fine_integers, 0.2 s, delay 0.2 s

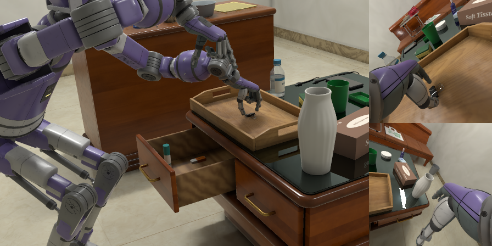R 588 52 505, 0 0 -100, 100 0 0, 72, tips 15 -12 123, 16 105 124, 6 44 75, -10 40 66. L 588 433 217, 2 1 -100, -70 -71 -2, 27, tips 15 -18 124, 15 -76 125, 6 -44 74, -10 -40 66. Camera 995 -1164 880, -36 85 -39, 93 35 -8
58765,5247,50468,22221,22201,-3,7200,1510,-1230,12298,1564,10544,12384,588,4395,7479,-1022,4027,6648,58765,43307,21727,-28944,11812,-195,2658,1486,-1818,12423,1517,-7583,12509,598,-4370,7405,-991,-4023,6637

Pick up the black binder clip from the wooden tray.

58771,5226,50469,22221,22197,-2,7192,1492,-1200,12307,1576,10563,12423,581,4324,7505,-1022,4027,6638,58786,43304,20588,-28941,11803,-205,2647,1467,-1800,12429,1502,-7598,12509,595,-4379,7406,-938,-4019,6599
